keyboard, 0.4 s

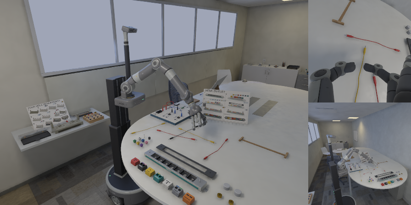R 382 693 1325, 45 74 -50, -59 -18 -79, 20, tips 0 -23 158, 30 125 157, 0 20 160, -30 124 157. Base. Camera 798, -1 35 94, 100 2 0

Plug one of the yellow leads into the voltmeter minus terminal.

> d14 f30 s57 k2 e3 l7 x1
